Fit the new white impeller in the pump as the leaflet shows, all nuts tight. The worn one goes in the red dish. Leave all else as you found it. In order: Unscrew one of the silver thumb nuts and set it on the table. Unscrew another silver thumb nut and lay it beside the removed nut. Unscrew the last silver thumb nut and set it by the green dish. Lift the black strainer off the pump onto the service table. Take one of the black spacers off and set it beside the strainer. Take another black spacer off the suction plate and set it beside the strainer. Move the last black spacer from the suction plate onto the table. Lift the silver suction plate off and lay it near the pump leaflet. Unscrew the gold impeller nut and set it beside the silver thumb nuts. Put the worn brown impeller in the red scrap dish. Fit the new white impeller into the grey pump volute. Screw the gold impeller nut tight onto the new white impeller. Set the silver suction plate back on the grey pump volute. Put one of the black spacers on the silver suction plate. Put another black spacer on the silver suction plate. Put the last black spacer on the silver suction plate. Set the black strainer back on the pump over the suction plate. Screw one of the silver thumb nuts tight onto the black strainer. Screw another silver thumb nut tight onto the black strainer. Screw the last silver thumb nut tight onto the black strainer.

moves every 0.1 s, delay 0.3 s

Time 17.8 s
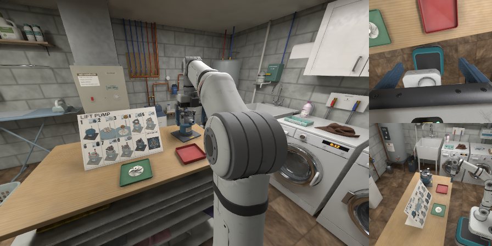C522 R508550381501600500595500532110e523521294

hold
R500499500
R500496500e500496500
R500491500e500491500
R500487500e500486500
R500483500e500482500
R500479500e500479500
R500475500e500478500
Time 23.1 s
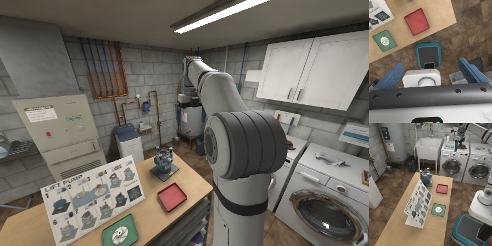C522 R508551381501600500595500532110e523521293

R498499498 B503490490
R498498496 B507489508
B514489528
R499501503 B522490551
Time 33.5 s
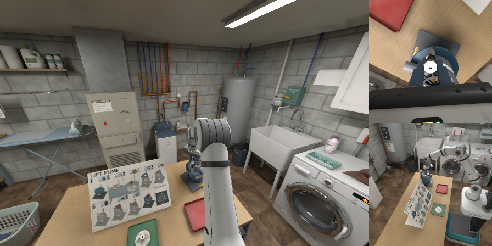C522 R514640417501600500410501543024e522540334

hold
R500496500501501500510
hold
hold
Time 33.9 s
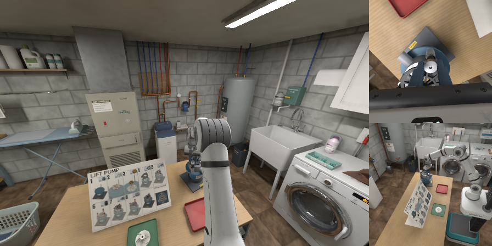C522 R514640417500600499401500513024e522540334

hold
R500502499499504500500
R500503499499523500500
R500503499500544500500
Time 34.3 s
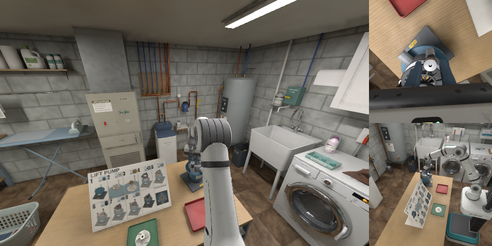C522 R514639417500600501401500513034e522539334

R500502500500556500500
R500501500500558500500
R501500500500558500500
R501500500500558500500
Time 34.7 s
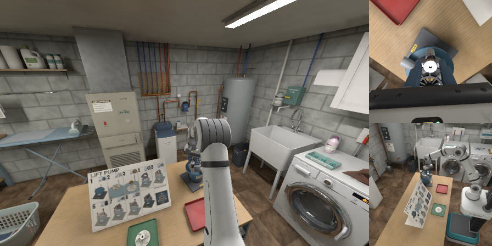C522 R514640417500600500410500544034e522540334

R500500500500558500500
R500500499500558500500
R500500499500558500500
R500499500500558501500
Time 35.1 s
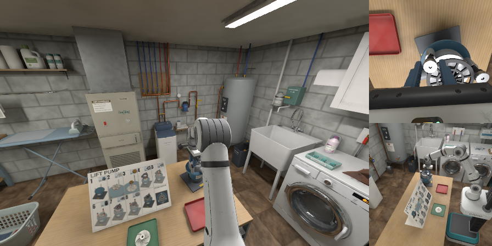C522 R514640417500600500472500596034e522540334

R500499500500558501500
R500499500499558500500
R500500500499558500500
R500500500500558500500
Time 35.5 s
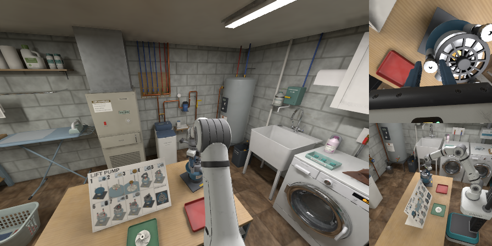C522 R514641417500600500552500585034e522540334

R500500500500558500500
R500499499500558500500
R500500500500558500500
R500500500500558500500
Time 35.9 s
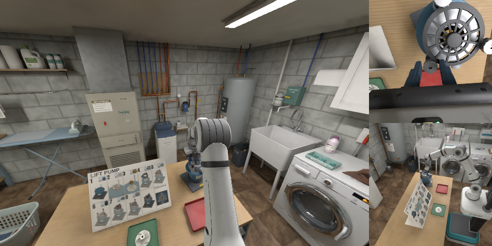C522 R514641417500600500598500519034e522540334

R500500500500558501500
R500499500500558501500
R500499500500558500500
R500500500500558500500
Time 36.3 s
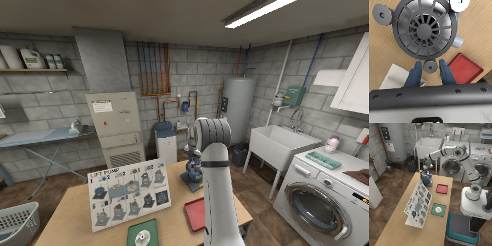C522 R514641417500600500580500440034e522540334

R500500499500558500500
R500500499500558500500
R500499500500558500500
R500500500500558500500
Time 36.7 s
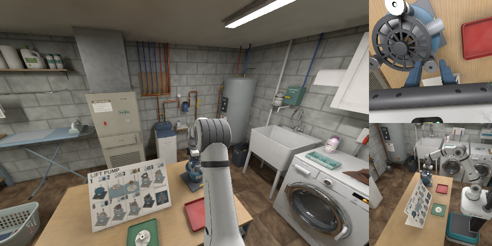C522 R514640417500600500509500400034e522540334

R500500500500558501500
R500500500500554501466
R500499500500535500500
hold
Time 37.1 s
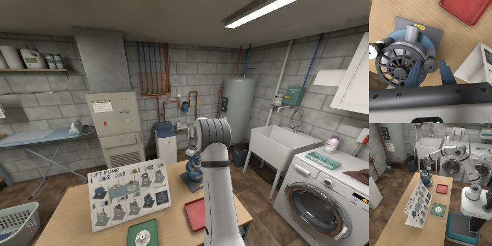C522 R514640417500600500432500426034e522540334

R500500500500502500500
R500500500500496500500
R500499500500477500500
R500497500500456500500
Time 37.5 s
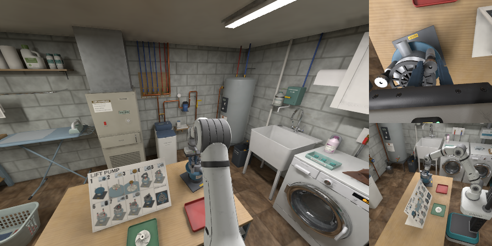C522 R514640417500600500405500470026e522540334

R500496500500444500500
R500495500500442500500
R500495500500442500500
R500495500500442500500
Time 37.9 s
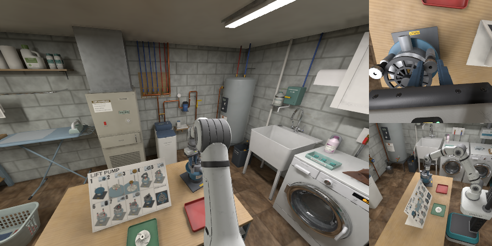C522 R514640417500600500419500442026e522540334

R500495500501442500500
R500495500501442500500
R500495500501442500500
R500495500500442500500
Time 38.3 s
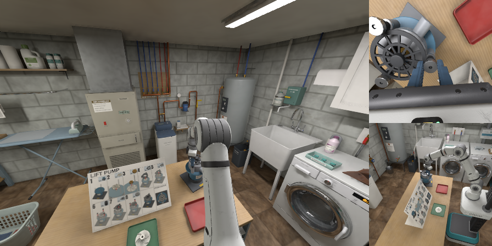C522 R514640417500600500488500401026e522540334

R500495500500442500500
R500495500501442500500
R500495500501442500500
R500495500501442500500
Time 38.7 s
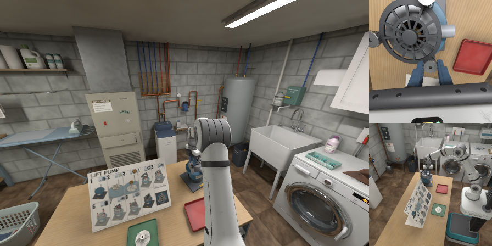C522 R514640417500600500566499425026e522540334

R500495500501442500500
R500496500500442500500
R500496500500441500500
R500496500501441500500
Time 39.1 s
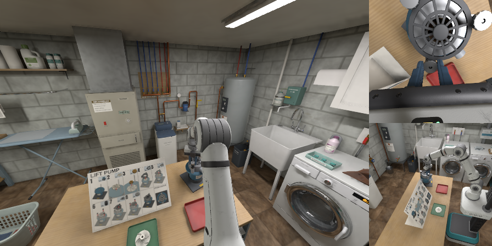C522 R514640417500600500600500498026e522540334

R500496500501442501500
R500496500500442501500
R500496500500442500500
R500496500501442500500
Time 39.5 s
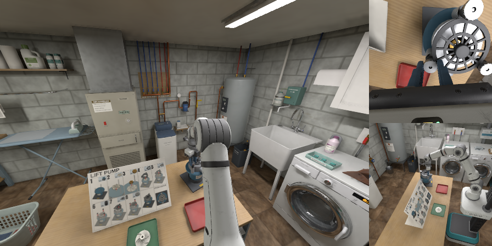C522 R514640417501600500568500573026e522540334

R500496500501442500500
R500496500501442500500
R500496500501442500500
R500496500501442500500
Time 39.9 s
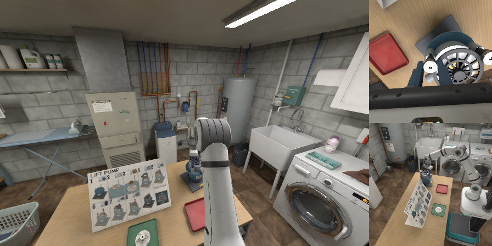C522 R514640417500600499492501600026e522540334

R500496500501442500500
R500496500501446500500
R500496500501465500500
R500496500501486500500
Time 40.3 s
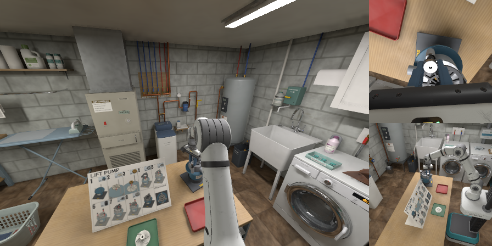C522 R514640417500600499421501561026e522540334

hold
R500496500500500501500
hold
hold
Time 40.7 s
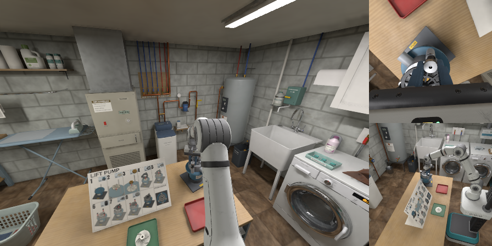C522 R514640417501600500401501513026e522540334

R500496500501501500510
R500496500501501500508
hold
hold
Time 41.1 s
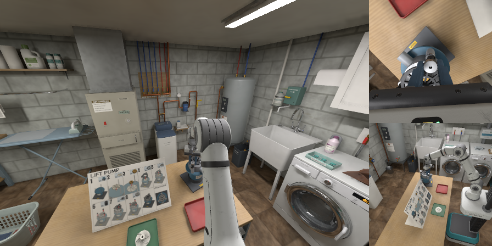C522 R514640417500600499401500513026e522540334

R501502499499504500500
R500503499499523500500
R500503499500544500500
R500502499500556500500
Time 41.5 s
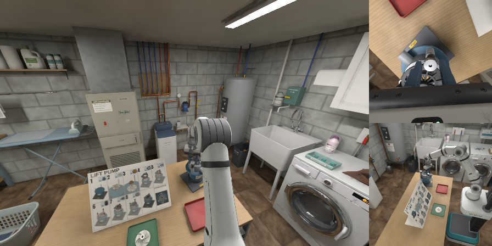C522 R514639417500600500401500514034e522539333

R500501500500558500500
R500501500500558500500
R500500500500558500500
R500500499500558500500
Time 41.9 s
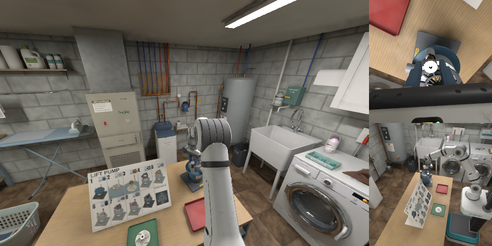C522 R514640417500600500428500569034e522539334

R500499500500558500500
R500500500500558501500
R500500500500558501500
R501500499499558500500
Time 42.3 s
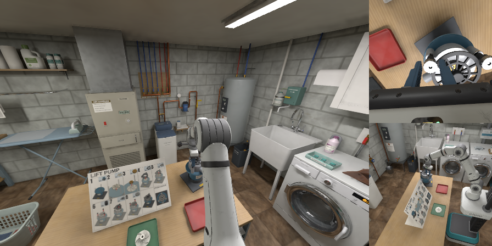C522 R514640417500600500503500600034e522540334

R500499500499558500500
R500499500500558500500
R500500500500558500500
R500500499500558500500
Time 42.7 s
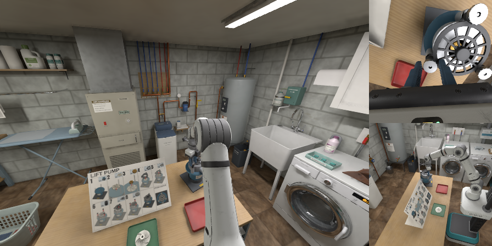C522 R514640417500600500576500565034e522540334

R500500500500558500500
R500499500500558500500
R500499500500558501500
R500500500500558501500
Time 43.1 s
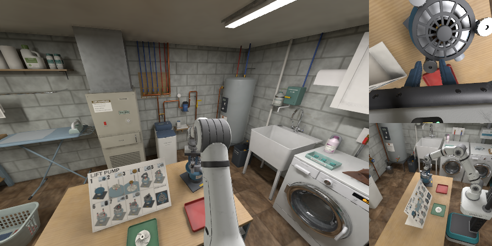C522 R514640417500600500599500488034e522540334

R500500500500558500500
R500500500499558500500
R500500500500558500500
R501500500500558500500
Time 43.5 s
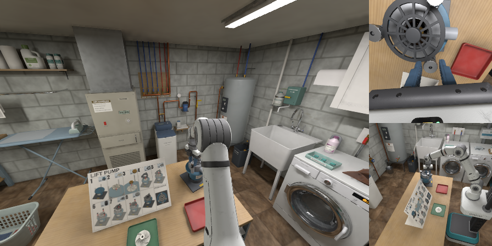C522 R514640417500600500558500418034e522540334

R500499499500558500500
R500499499500558500500
R500500500500558500500
R500500500500558500500
